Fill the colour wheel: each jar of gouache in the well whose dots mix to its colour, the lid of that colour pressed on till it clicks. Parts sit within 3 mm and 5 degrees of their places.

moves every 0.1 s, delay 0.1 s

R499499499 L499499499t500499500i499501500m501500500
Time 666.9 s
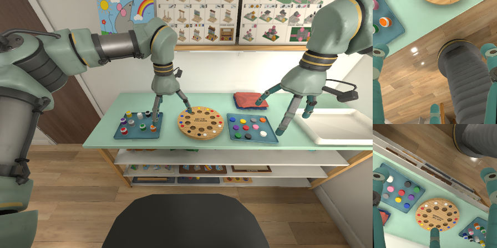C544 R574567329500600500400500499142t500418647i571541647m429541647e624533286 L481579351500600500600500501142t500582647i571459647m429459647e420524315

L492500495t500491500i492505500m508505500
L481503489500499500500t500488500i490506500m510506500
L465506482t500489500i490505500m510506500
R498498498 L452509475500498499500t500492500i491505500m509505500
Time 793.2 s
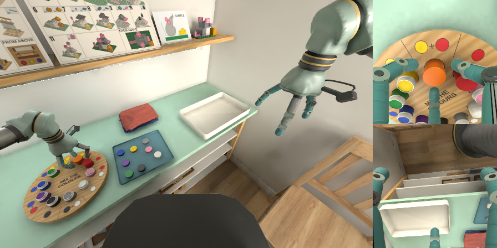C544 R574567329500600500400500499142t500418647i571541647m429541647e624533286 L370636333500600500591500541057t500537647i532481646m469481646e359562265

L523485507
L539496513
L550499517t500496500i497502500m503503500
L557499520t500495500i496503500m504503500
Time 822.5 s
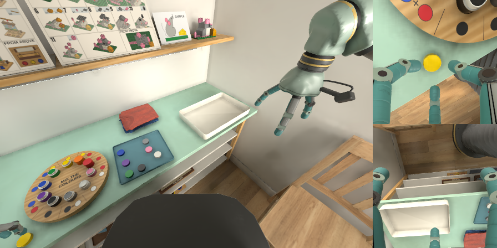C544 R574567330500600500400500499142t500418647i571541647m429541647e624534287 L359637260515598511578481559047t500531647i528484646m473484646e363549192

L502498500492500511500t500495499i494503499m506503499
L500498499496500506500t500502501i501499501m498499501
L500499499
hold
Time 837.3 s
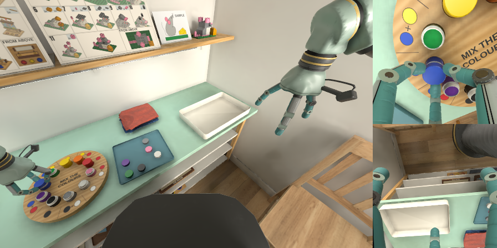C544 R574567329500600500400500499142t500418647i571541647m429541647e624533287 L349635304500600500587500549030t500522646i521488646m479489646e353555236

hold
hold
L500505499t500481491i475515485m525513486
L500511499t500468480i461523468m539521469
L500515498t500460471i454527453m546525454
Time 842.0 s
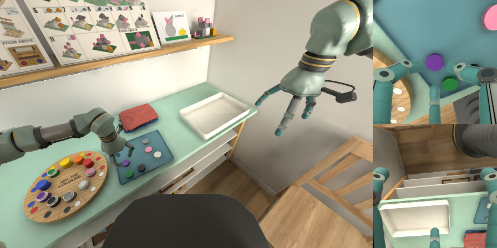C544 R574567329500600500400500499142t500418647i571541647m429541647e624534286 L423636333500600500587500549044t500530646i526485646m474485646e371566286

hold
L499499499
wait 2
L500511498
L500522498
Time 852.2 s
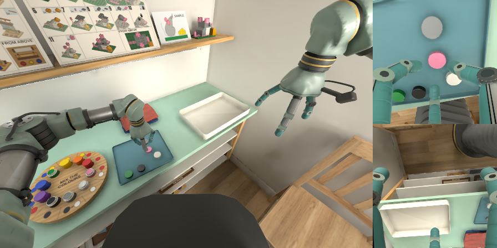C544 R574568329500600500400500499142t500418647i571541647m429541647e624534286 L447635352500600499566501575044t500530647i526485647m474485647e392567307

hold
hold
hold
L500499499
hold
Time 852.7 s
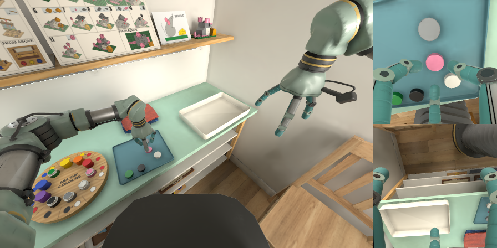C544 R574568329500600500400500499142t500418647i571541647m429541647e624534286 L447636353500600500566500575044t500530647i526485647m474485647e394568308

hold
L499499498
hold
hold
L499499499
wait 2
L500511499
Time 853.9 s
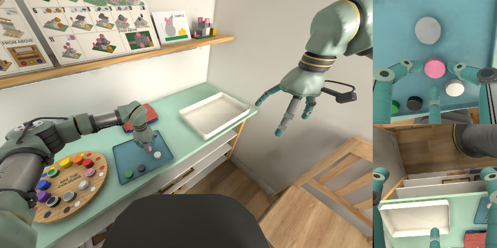C544 R574568329500600500400500499142t500418647i571541647m429541647e624534286 L447643353500600500566500575044t500530647i526485647m474485647e394572307

L500509499
hold
hold
hold
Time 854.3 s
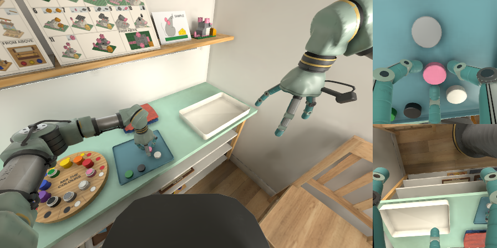C544 R574567329500600500400500499142t500418647i571541647m429541647e624534286 L447646353500600500566500575044t500530647i526485646m474485646e395574307

Lt500491500i493504500m507504500
Lt500497499i497502499m503502499
Lt500490497i488507496m512507496
Lt500485494i481511491m521512491
Lt500484493i480511490m521512490
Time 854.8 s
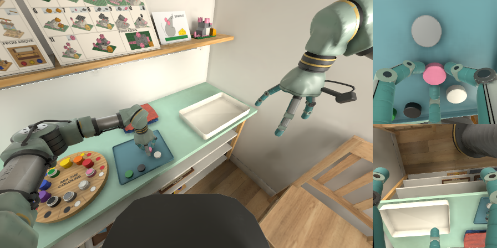C544 R574568329500600500400500499142t500418647i571541647m429541647e624534286 L447647353500600500566500575034t500525646i522487646m477487646e395574307

Lt500485494i482510491m519511491
L498493498
L496482497500499500500m518511491
L489469493500498500500
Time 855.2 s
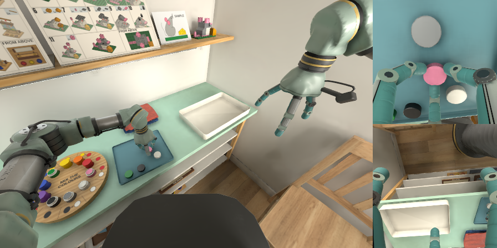C544 R574568329500600500400500499142t500418647i571541647m429541647e624534286 L447646353500600500566500575030t500523645i520489645m479488645e395574307

L478461485500496500500
L465462477500494500500
L455470471500492500500
L449481468500491500500
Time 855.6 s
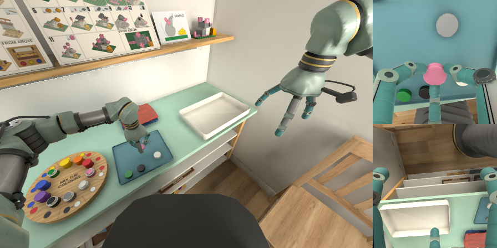C544 R574568329500600500400500499142t500418647i571541647m429541647e624534286 L439634348500600500562500579030t500523645i520489645m479488645e387567303

L447490466500491500500
L446495465500491500500
L446497465499491500500
L446498466499490500500
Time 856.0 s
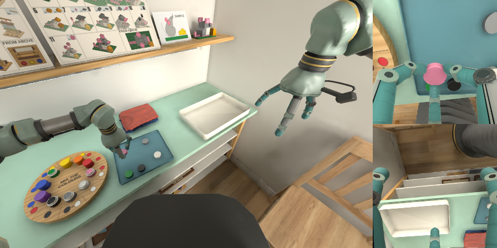C544 R574567329500600500400500499142t500418647i571541647m429541647e624534286 L421630336500600501553500585030t500523645i520489645m479488645e373564289

L446499466499490500500
L447499466500490500500
L449499467500491500500
L457499472500493500500
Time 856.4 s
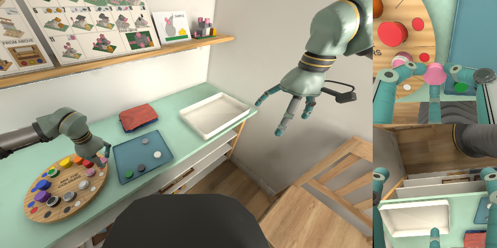C544 R574567329500600500400500499142t500418647i571541647m429541647e624534286 L402630325500600500542500591030t500523645i520489645m479488645e362562271

L468499478500494500500
L480499486
L489499493500498501500
L495499497
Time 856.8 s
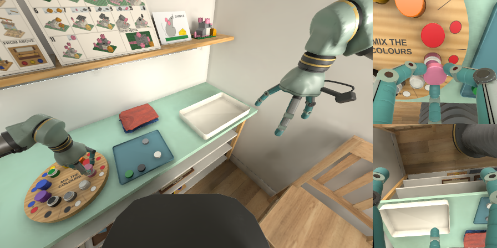C544 R574567329500600500400500499142t500418647i571541647m429541647e625534287 L391630318500600500536500593030t500523645i520489645m479488645e357560258

hold
hold
hold
L501504498
L501511498i483511492m518512491
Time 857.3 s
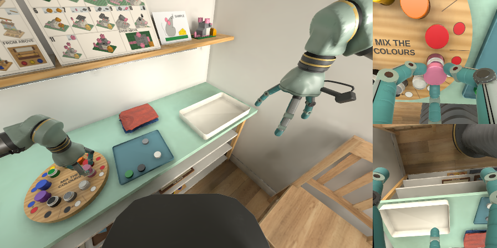C544 R574568329500600500400500499142t500418647i571541647m429541647e624534287 L390631318500600500536500593030t500523645i520489645m479488645e356560257

L501514499
L501513499
L501509499
L501507499
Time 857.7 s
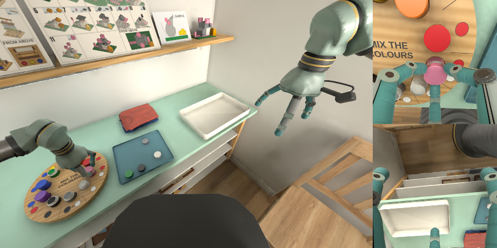C544 R574567329500600500400500499142t500418647i571541647m429541647e624534287 L390635318500600500536500593030t500524646i520489645m479488646e357561258

L501504499
hold
hold
L500505499t500480491i478513487m523514487
L500511498t500468481i464521471m537522471
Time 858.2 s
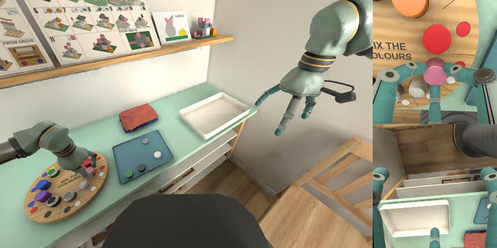C544 R574567329500600500400500499142t500418647i571541647m429541647e624534287 L390637318500600500536500593030t500524646i520489645m479488646e357562258

L499515498t500460471i456525456m545526455
L499517498t500460471m545527455
Lm544527456
L499514497t500462473i456525457m544527457
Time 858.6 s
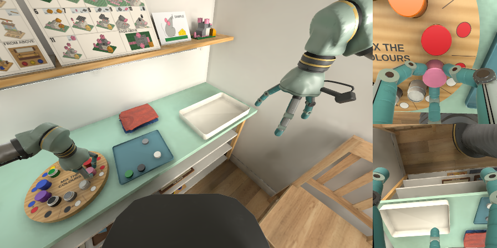C544 R574568329500600500400500499142t500418647i571541647m429541647e624534287 L390639319500600501536499593028t500521644i519489644m481488644e356562259

hold
hold
L498513497
L498512497
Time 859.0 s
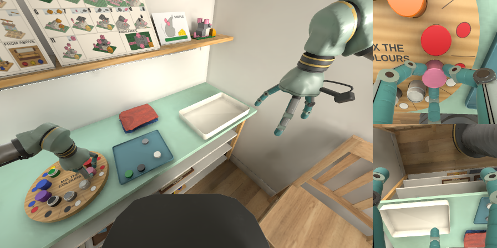C544 R574568330500600500400500499142t500418647i571541647m429541647e623534288 L390639319499600501536499593028t500521644i519489644m481487644e356562259

L499506497
L499500498t500470482i463521471m537523471
L499499498t500489495i485509493m515509493
Lt500501500i500500501m500500501
L500500498t500502500i501500500m499499500
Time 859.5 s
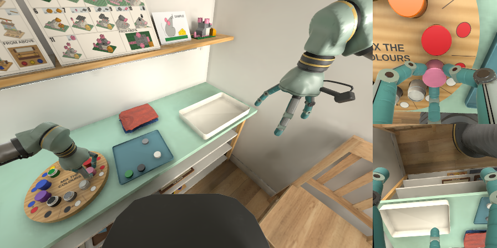C544 R574568330500600500400500499142t500418647i571541647m429541647e624534287 L390638318500600500536500593029t500522644i519489645m480487645e357562259

Lt500502500i502499500m499499500
Lt500503500i503499500m498498500
Lt500511501i510494501m491495501
Lt500513502i510494501m490496501
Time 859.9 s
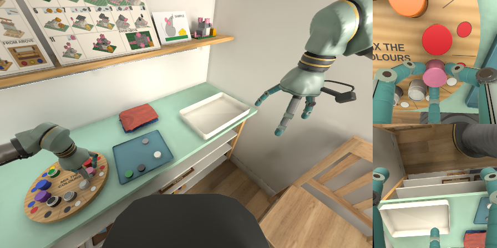C544 R574567329500600500400500499142t500418647i571541647m429541647e624534287 L390638318500600500536500593035t500526645i522488645m478486645e357562258

Lt500509502m492497501
Lt500503501
L500496499
L500485499
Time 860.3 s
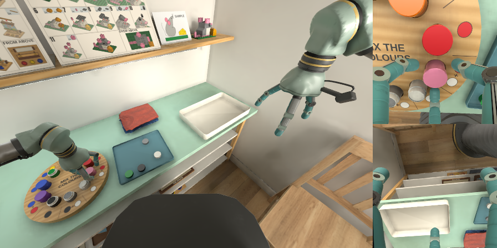C544 R574567329500600500400500499142t500418647i571541647m429541647e624534287 L391638318500600500536500593056t500537647i531482646m469482646e357562258

L502474500
L512475504500502500500
L525484508500503500500
L541495515500506500500
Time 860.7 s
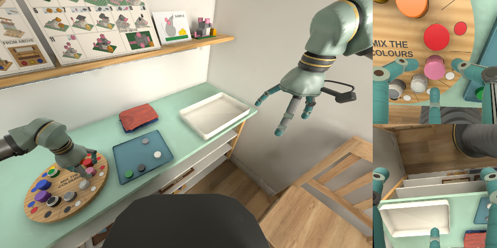C544 R574567329500600500400500499142t500418647i571541647m429541647e624534287 L391632318500600500536500593057t500537647i532482646m469482646e357561258

L552498520500507500500t500496500i497501500m503502500
L559499522500509500500t500495500i497502501m504502500
L561499523500509500500t500495500m504502500e527505554
L561499522500509500500t500497500i497502500m503502500e531504554
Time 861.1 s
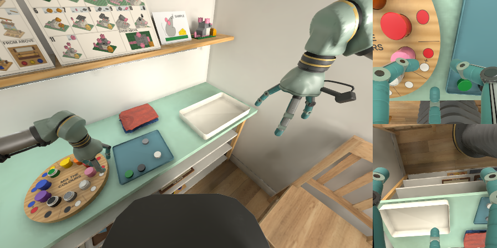C544 R574567329500600500400500499142t500418647i571541647m429541647e624534287 L407631324500600500543500590052t500534647i530483646m471483646e362563271

L561498523500508500500t500496499i494503499m505503499e535506553
L561498522500508499500t500486496i483510494m516510494e539507551
L561499522500508499500t500496499i495503499m505503499
L561500522501509499500t500503501i503498501m496498501
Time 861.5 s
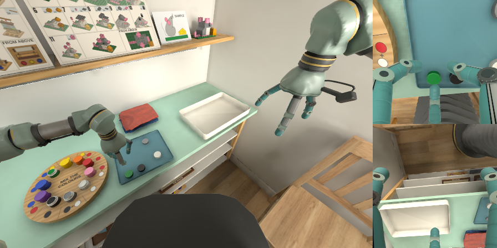C544 R574567329500600500400500499142t500418647i571541647m429541647e624533286 L428631332500600500552501585037t500527645i523487645m477487645e373565289

L560500522501509500500m491495503
L558501522501508500500
L553504520500508500500
L540509515500506500500
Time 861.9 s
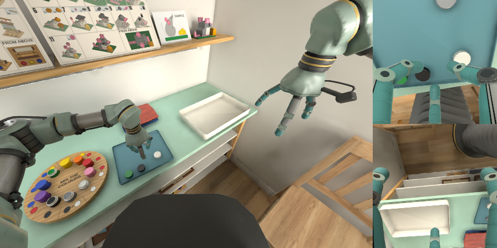C544 R574567329500600500400500499142t500418647i571541647m429541647e624533286 L449632340500600500561500579043t500530646i526485646m474485646e389566304

L526513509
L511511504
hold
hold
